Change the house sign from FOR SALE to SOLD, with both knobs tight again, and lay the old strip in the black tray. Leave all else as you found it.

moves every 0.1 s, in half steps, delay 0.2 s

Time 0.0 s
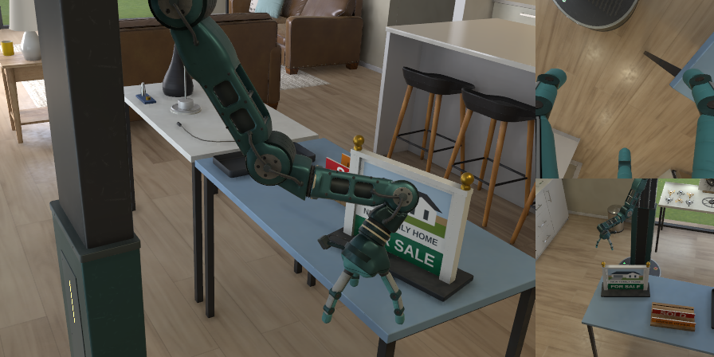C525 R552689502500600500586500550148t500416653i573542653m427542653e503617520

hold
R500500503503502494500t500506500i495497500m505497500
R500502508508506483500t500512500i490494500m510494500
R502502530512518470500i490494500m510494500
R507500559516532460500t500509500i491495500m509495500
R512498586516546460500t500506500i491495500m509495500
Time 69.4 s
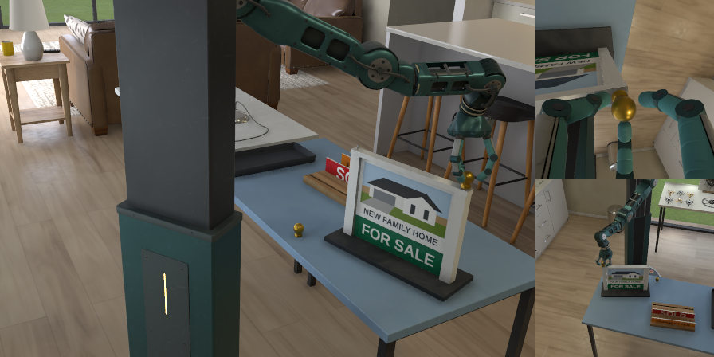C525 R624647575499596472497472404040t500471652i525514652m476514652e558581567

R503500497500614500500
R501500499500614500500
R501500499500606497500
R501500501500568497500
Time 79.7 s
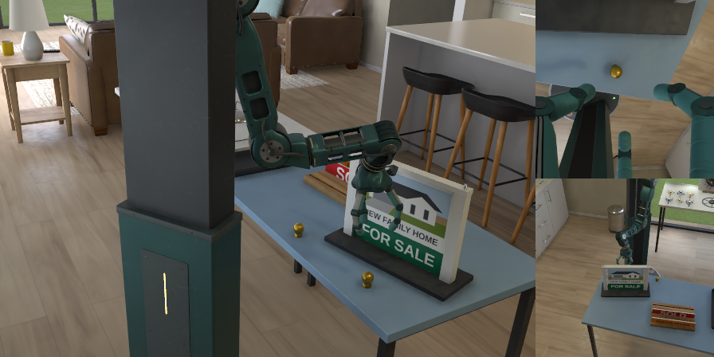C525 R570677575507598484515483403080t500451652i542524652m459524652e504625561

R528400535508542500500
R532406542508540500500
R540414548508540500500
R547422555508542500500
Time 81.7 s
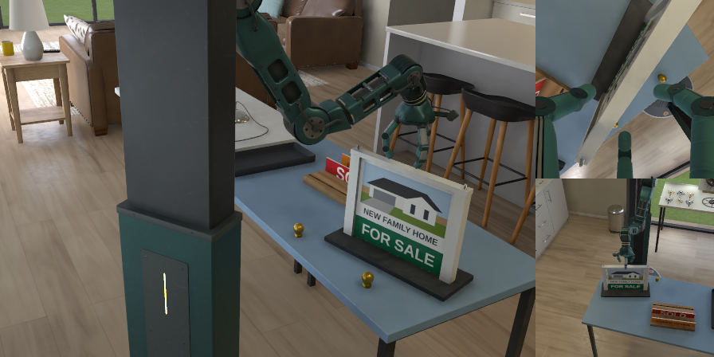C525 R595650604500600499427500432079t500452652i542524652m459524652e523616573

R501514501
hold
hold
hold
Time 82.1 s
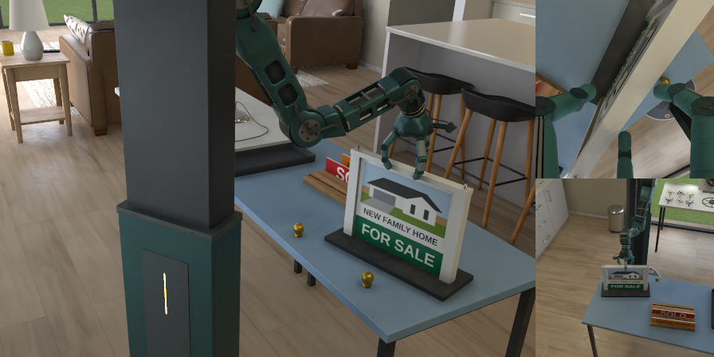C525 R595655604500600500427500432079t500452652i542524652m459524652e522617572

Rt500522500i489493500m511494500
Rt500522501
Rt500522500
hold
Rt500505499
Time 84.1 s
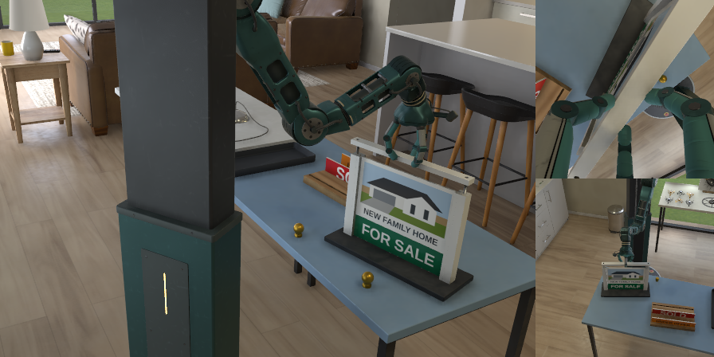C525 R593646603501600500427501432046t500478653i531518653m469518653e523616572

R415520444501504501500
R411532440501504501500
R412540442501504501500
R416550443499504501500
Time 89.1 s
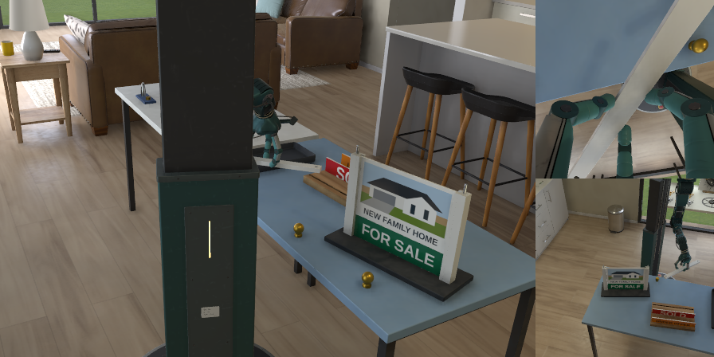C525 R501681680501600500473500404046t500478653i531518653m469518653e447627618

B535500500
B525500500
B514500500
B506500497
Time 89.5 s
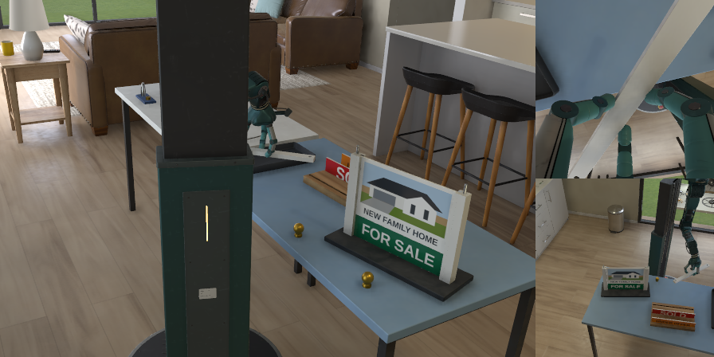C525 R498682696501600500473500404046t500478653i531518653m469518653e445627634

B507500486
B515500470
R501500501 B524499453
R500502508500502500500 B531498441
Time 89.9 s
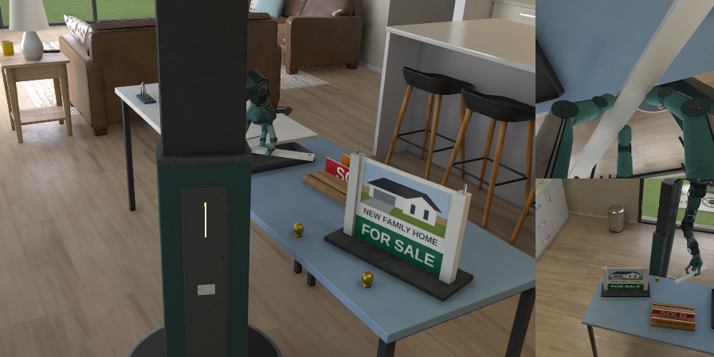C525 R500681697500600500469501405046t500478653i531518653m469518653e444627638

R500502508 B535498433
B537498431
B537498431
B535498435
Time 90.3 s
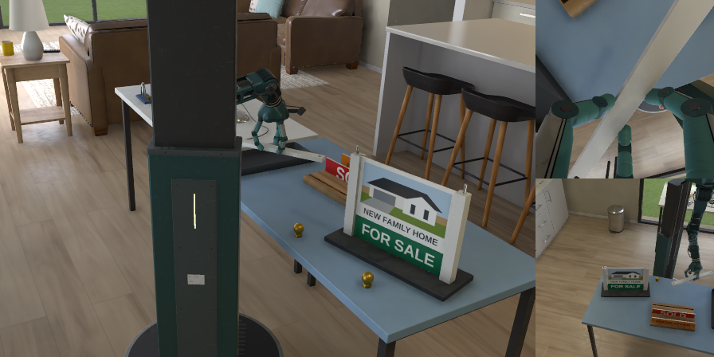C525 R512681703501600500451500413046t500478653i531518653m469518653e446627655

B529498445
B522499458
B514499474
hold
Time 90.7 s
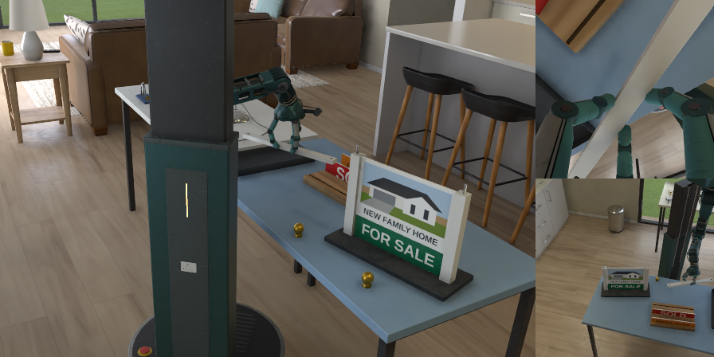C525 R524681706500600500437500422046t500478653i531518653m469518653e450627669

R498498496
hold
R499498499
hold
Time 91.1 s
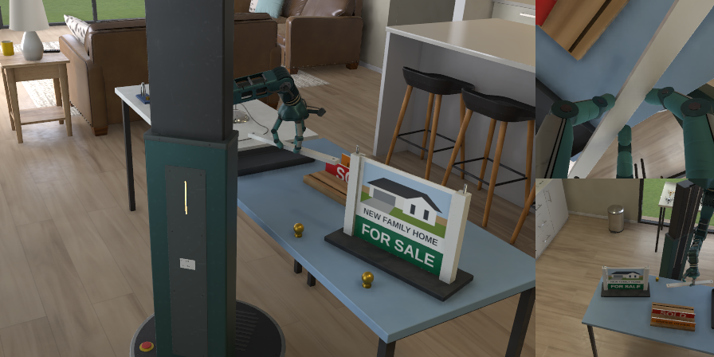C525 R525681705501600500436501423046t500478653i531518653m469518653e451627671

hold
hold
hold
R498500496
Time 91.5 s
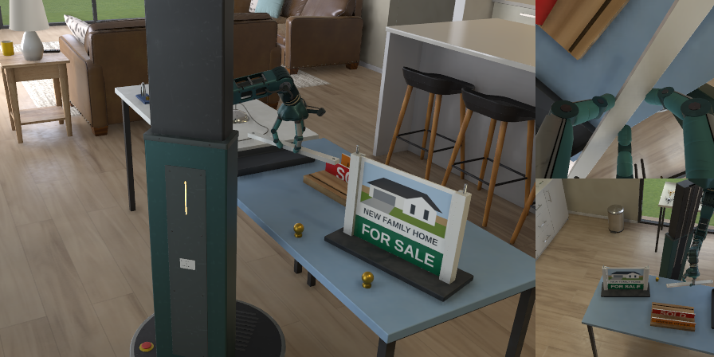C525 R525681706501600500436500423046t500478653i531518653m469518653e451627671

R498510487500502500500
R499524477
R497542462500504500500
R494558448500508500500
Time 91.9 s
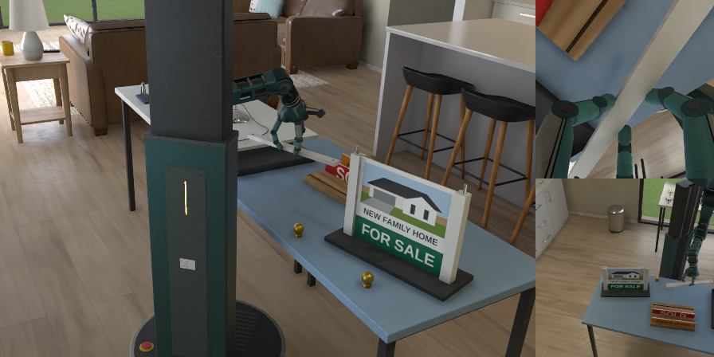C525 R525684703501600500435501424046t500478653i531518653m469518653e450627671

R494570439500508500500
R495574438501508499500
R494578439501508499500
R493578444500508500500
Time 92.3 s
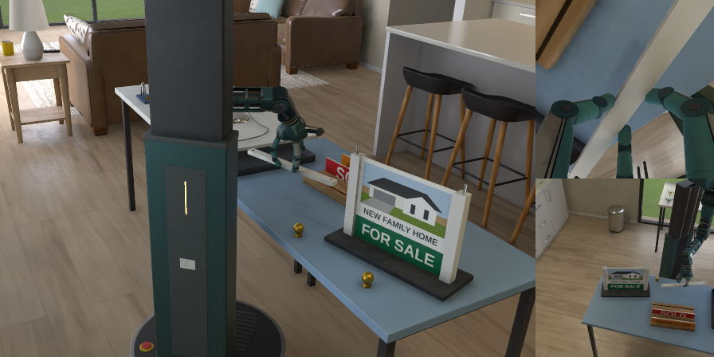C525 R523698691500600501431501428046t500478653i531518653m469518653e447626674

R494574451497506500500
R496568460496506499500
R498560476
R498552490
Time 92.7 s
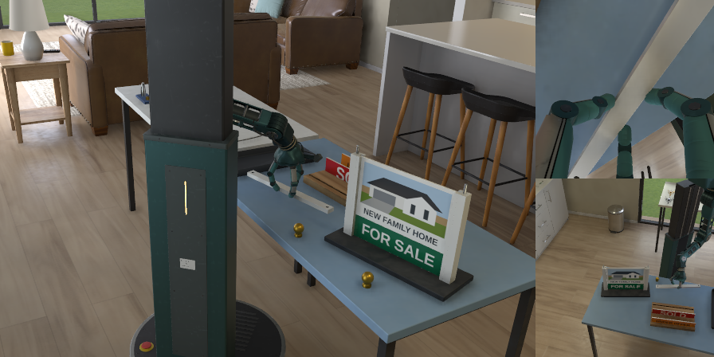C525 R522714681501600501427501431046t500478653i531518653m469518653e450627677

R499538499
R500524500
R501510501
hold
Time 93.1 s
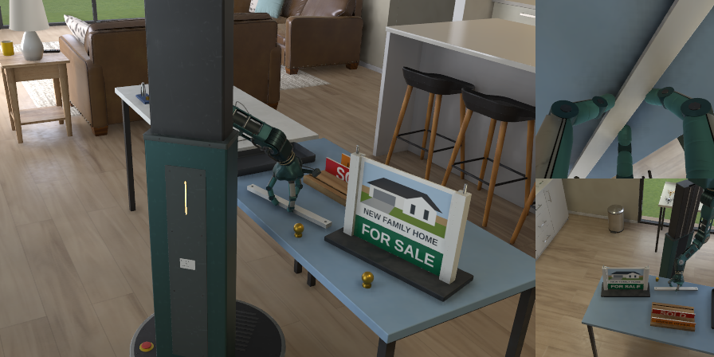C525 R522723680501600500427501432046t500478653i531518653m469518653e455628677

R500500500
hold
Rt500488500i510506500m490506500
Rt500481499i517510500m483510500
Rt500483498i518510500m482510500
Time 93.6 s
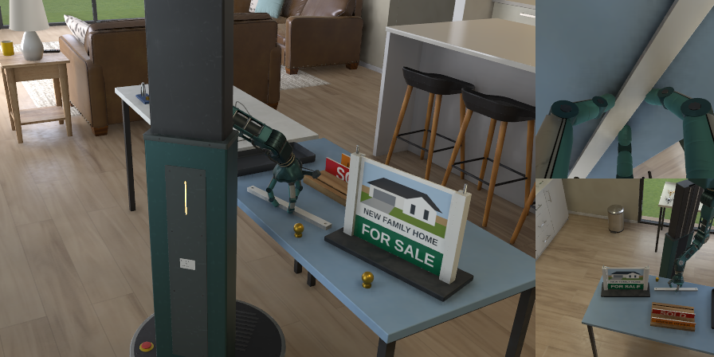C525 R522723680501600500427501432047t500477653i531518652m469518653e455628677

Rt500488499i511506499m489506499
Rt500500501i500500499m500500499
Rt500504501i495497500m505497500
Rt500506501
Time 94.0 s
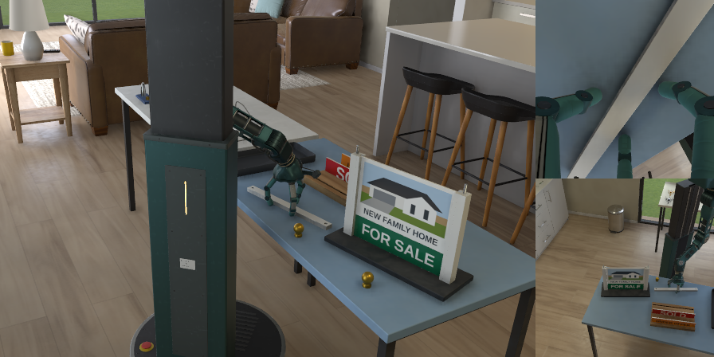C525 R522723680501600500427501432083t500459652i547527652m453527652e455628677

hold
hold
hold
hold
R500482500t500506500i495497500m505497500
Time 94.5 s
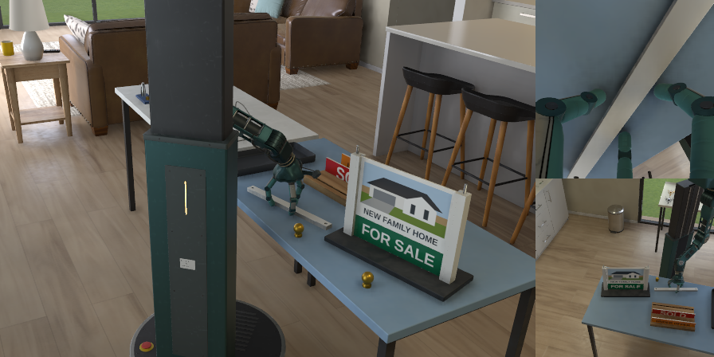C525 R522723680501600500427501432072t500465653i542524652m458524653e455628677

R500460500t500511500i490494500m510494500
R503432494t500511500i490494500m510494500
R508412488499500499500t500505500i489494500m511494500
R514402480t500503500i489494500m511494500
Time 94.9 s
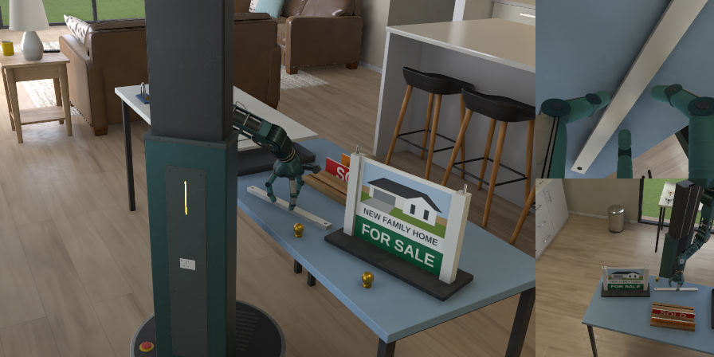C525 R522715679501600500427501431054t500474653i535520653m465520653e451627678

R519400474499498499500t500501500i489494500m511494500
R527402465t500505499i496498499m504497499
R531406461t500515494i483490492m517490492
R537406455497500500500t500499500i497498500m503498500
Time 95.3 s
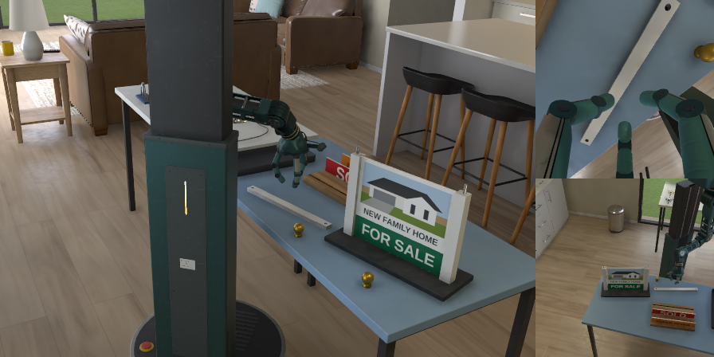C525 R526694674503600499428501431035t500477652i524514653m476514653e449627679

R538410454t500504498i491495497m509495497
R542414449t500491503i504502504m496503504
R544418448i503502502m497502502
R549420445500498500500
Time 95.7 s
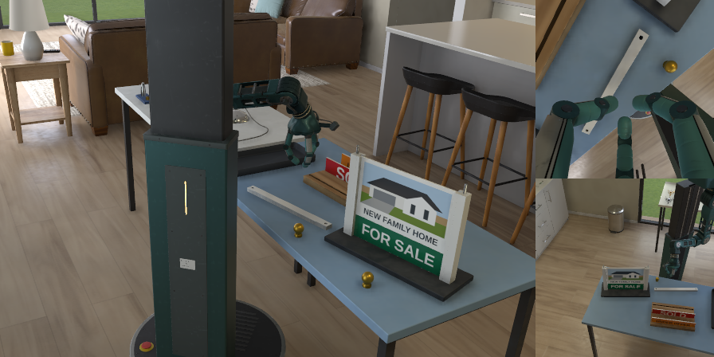C525 R534675664503600498428501431020t500482650i516509650m484509650e459628677

R554424443
R555428439
R556432438
R560436436
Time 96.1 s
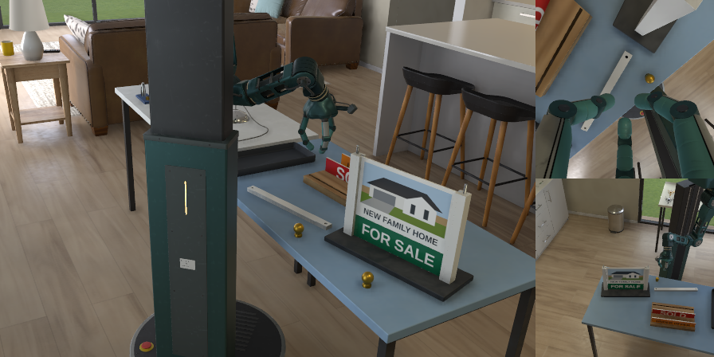C525 R544659652503600498428501430029t500477652i520511652m480511652e476627669

R562442435499502499500
R566448433
R567452432499500499500
R569458430497500497500
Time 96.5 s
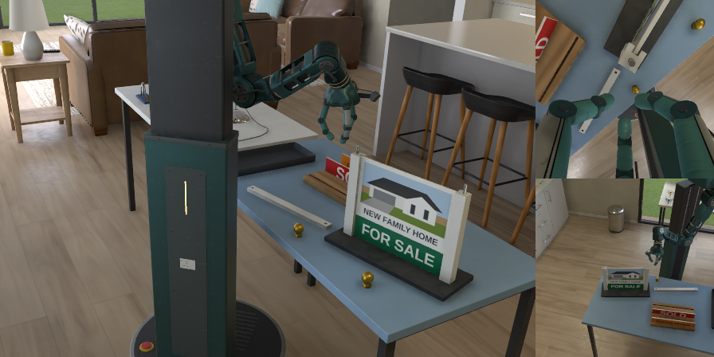C525 R558646638504600497428501431030t500477652i520512652m480511652e494621657

R572466430497500494500
R576476429497502494500
R576486429494502495500
R576500429493500493500
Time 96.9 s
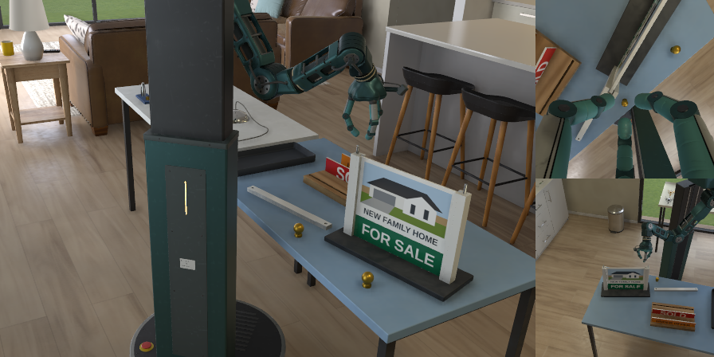C525 R573639622506600496427502431030t500477652i520512652m480511652e508610646

R576514431491500492500
R568536440490502490500
R557552452490502490500
R533554471491502492500
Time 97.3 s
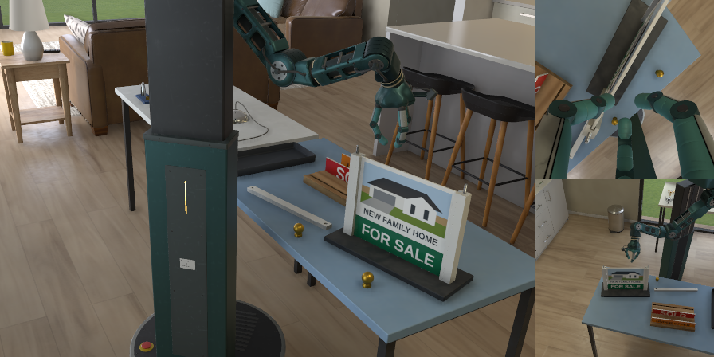C525 R588641608510599491427501432030t500477652i520512652m480511652e517599638

R515542487
R504526498496500496500
hold
R499502501
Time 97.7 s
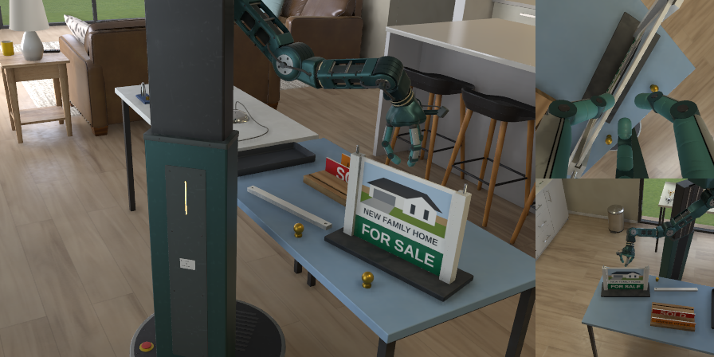C525 R593650603513598487427501432030t500477652i520512652m480511652e519596637

hold
R500504500
R500518503
R503536506500498503500
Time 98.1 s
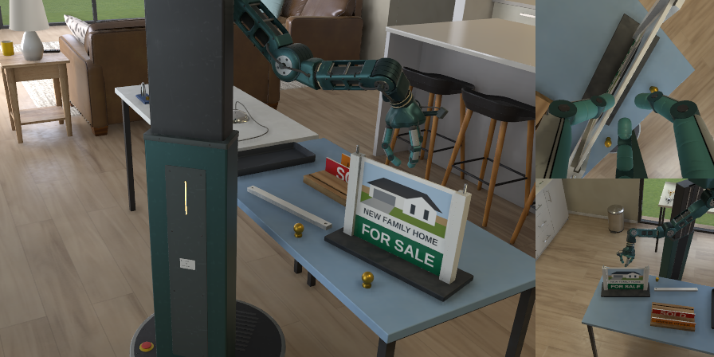C525 R593651603514598486427501432030t500477652i520512652m480511652e518597637

R502554504
R501560501
R500556500
R500540500
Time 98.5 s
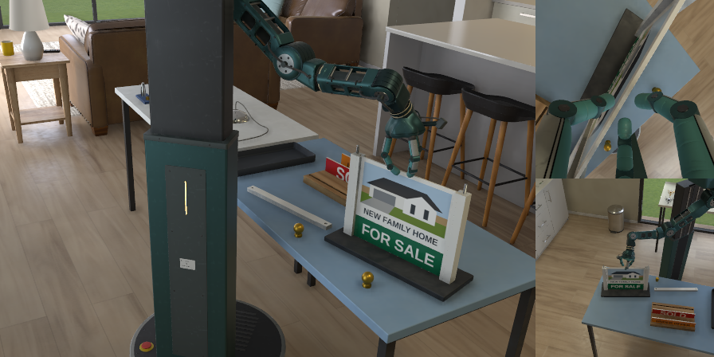C525 R594661604513598486427500431030t500477652i520512652m480511652e520595637

R500522500
hold
hold
hold
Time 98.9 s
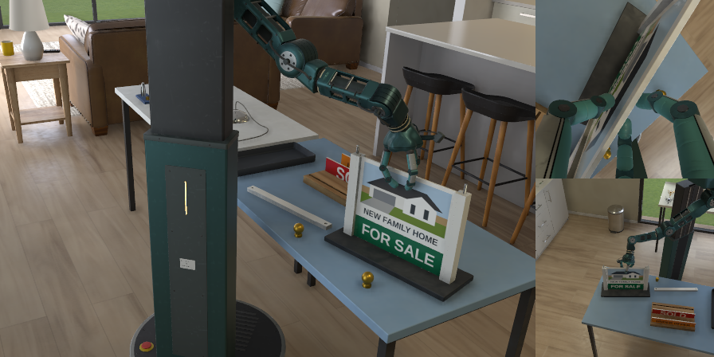C525 R594666604513598486427500431030t500477652i520512652m480511652e521594636

Rt500502500i498499500m502499500
Rt500505500i496498500m504498500
hold
Rt500505500i496498500m504498500
Rt500505500i496498500m504498500
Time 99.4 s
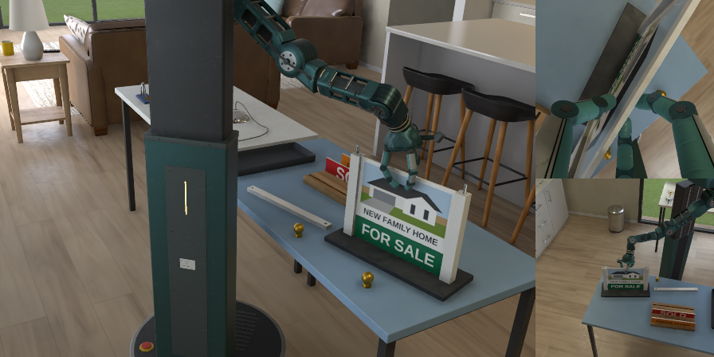C525 R594666604513598486427500431023t500481652i517510652m483510652e521594636

Ri496498500m504498500
Rt500505500i496498500m504498500
Rt500499500i496498500m504497500
Rt500499500i496498500m504497500
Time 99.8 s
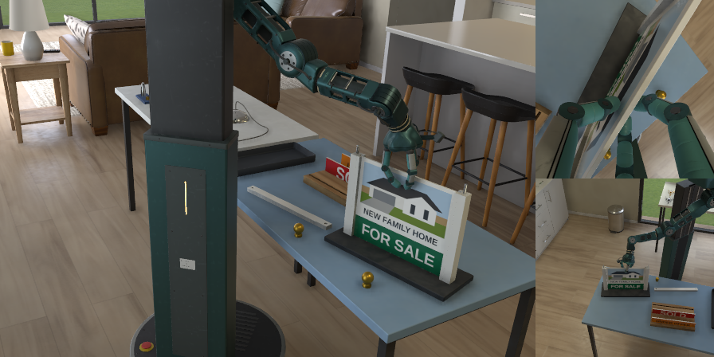C525 R594666604513598486427500431014t500485653i513508652m487508652e521594636

Ri496497500m504497500
Ri496497500m505497500
Ri495497500m505497500
Ri495497500m505497500
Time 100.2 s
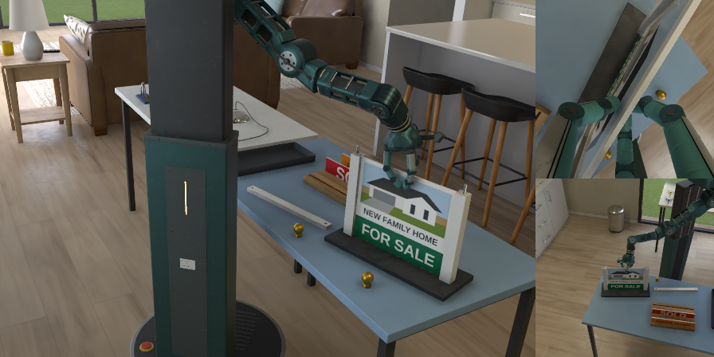C525 R594666604513598486427500431008t500484653i509505653m491505653e521594636

Rt500507497i492496495m508495495
Rt500520489i478487482m522487482
Rt500530481i467481467m534481466
Rt500531478i465480463m536479462
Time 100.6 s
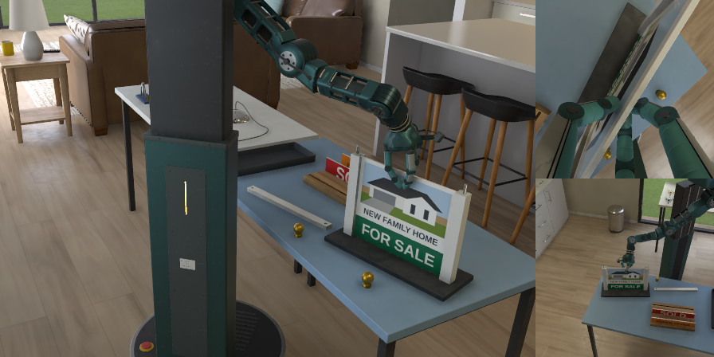C525 R594667604513598486427500431002t500485652i506504652m494503653e521594636

Ri465480464
Rt500530480
Rm535480464
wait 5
R500496500
hold
hold
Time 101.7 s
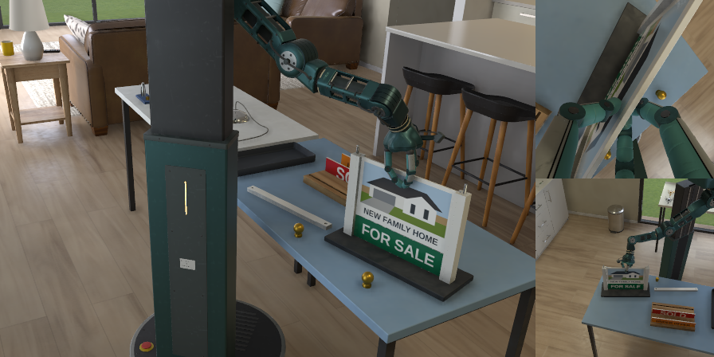C525 R594667604513598486427500431000t500487651i505503651m495503652e521594636

hold
R499486501
R499470501
R497448500
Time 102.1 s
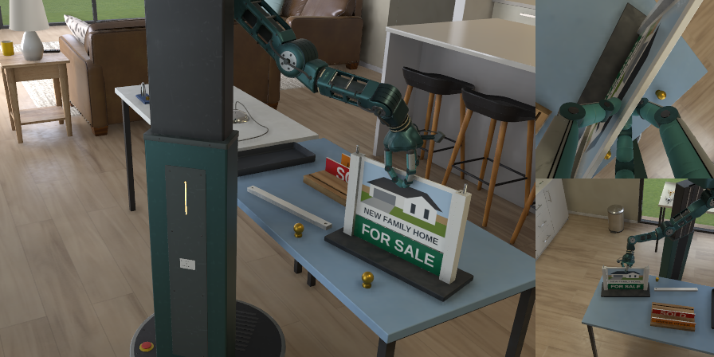C525 R594665604513598486427500431000t500487651i505503651m495503652e520594636

R499430499
R500416500
R500410500
R500408500
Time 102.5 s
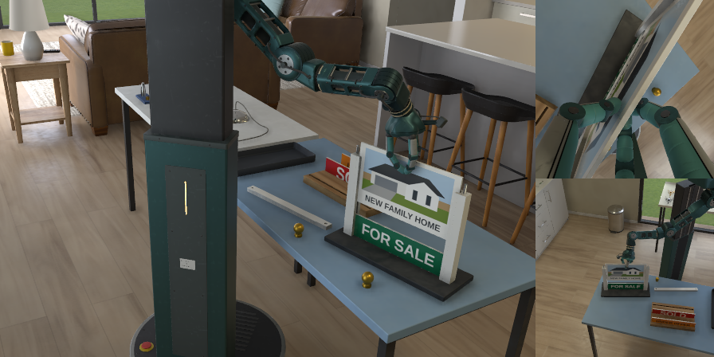C525 R594652604513598486427500431000t500487651i505503651m495503652e519596637

R499410499
R500408500
R500408500
R500410500
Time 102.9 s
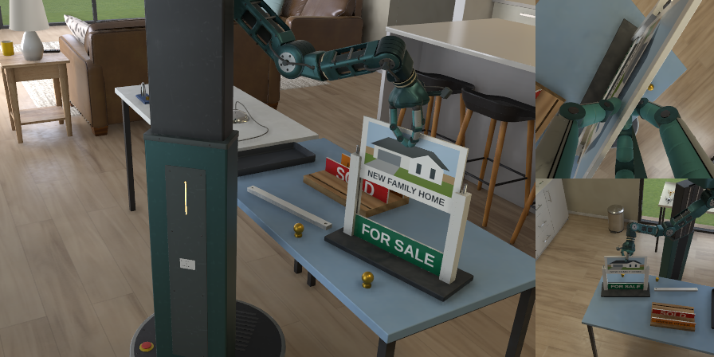C525 R594633604513598486427500431000t500487651i505503651m495503652e521593636

R499408501
R499402507500502500500
R499402518503504500500
R495426540504504501500
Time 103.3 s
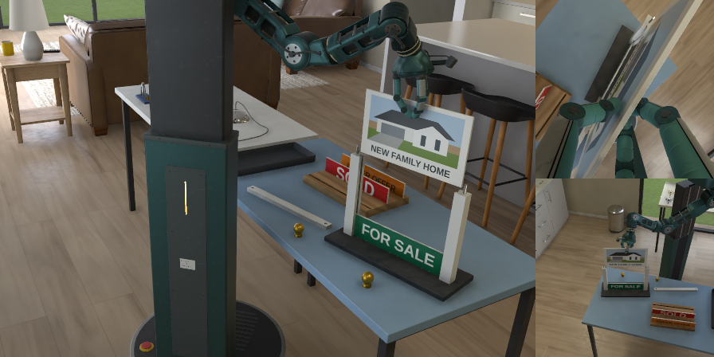C525 R594613604513598486427500432000t500487651i505503651m495503652e525586634

R492458561504506501500
R488498580
R486530591500504500500
R483552594500504500500
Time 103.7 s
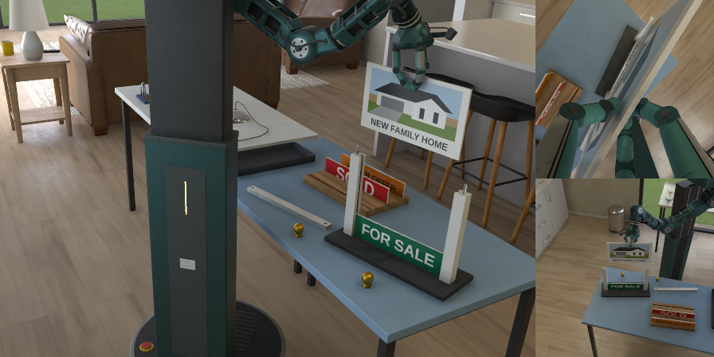C525 R592603616512598488424501434000t500487651i505503651m495503652e527587638

R481560590501504499500
R480566585
R480570583500502500500
R478572581500502500500
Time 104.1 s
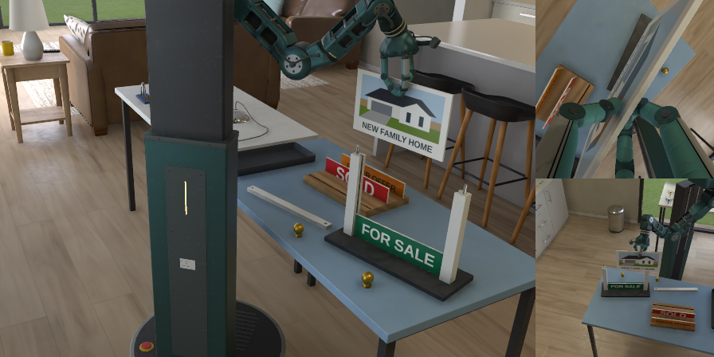C525 R589616635513598488423502436000t500487651i505503651m495503652e521601651

R477572580500502500500
R477572580500502500500
R475570579500502500500
R474572577500502500500
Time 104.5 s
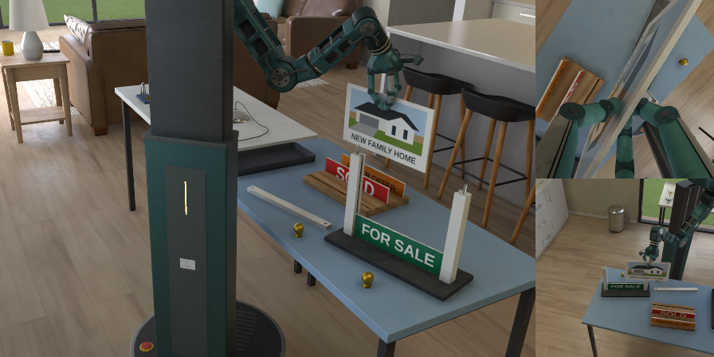C525 R585631652512598487422502438000t500487651i505503651m495503652e512613663

R474572577
R473570579499502499500
R471570577
R468570577
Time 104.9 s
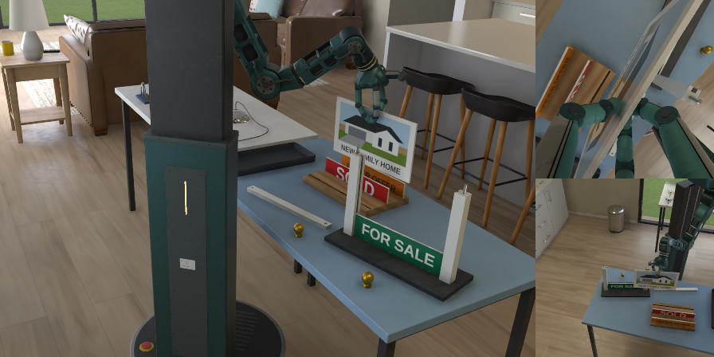C525 R579647669512598486421501439000t500487651i505503651m495503652e500620672

R468570577501502499500
R467570579500504500500
R465568577
R465566575500502500500
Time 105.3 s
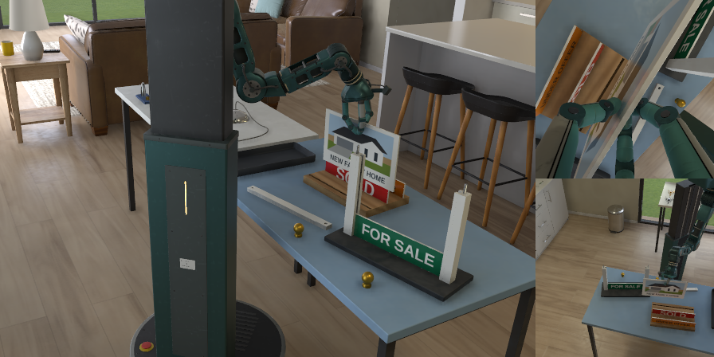C525 R573662686512598485420501440000t500487651i505503651m495503652e489624677

R467562570501504499500
R473550555
R483534536501502501500
R492522517501502501500
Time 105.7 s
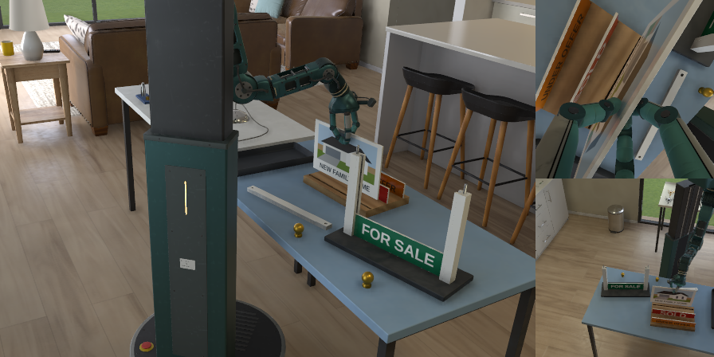C525 R566675700512598485419501442000t500487651i505503651m495503652e482626680

R497514506
hold
hold
hold
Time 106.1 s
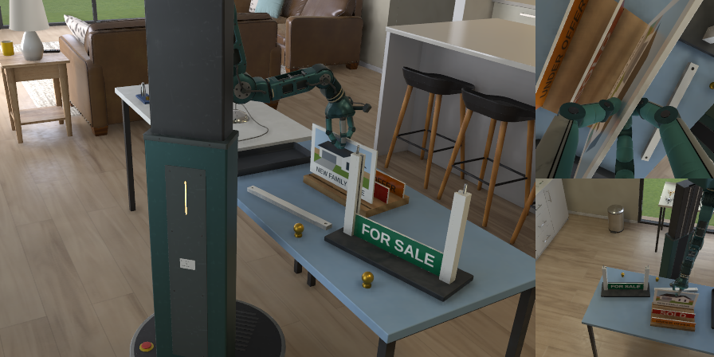C525 R565679702511598485418501443000t500487651i505503651m495503652e481626681

R500502500
R500506500
R501508499
R500506500500502503500
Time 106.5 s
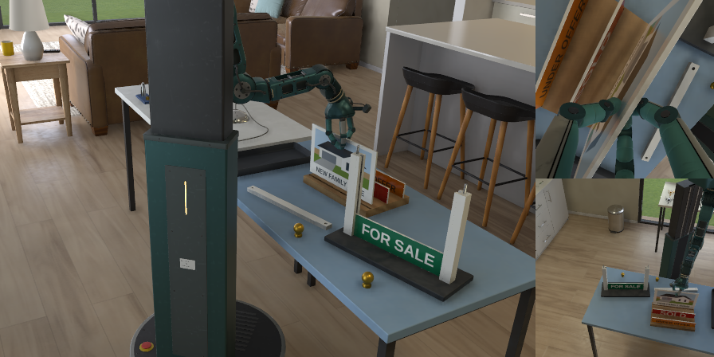C525 R565680702511598485418501443000t500487651i505503651m495503652e481626681

R500506500
R500508500
R499508499
R499508499
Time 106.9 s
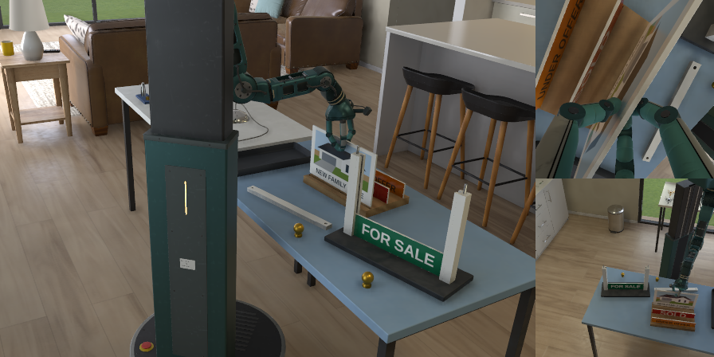C525 R565681702510598485418500443000t500487651i505503651m495503652e482626681

R500508500
R500508500
hold
hold
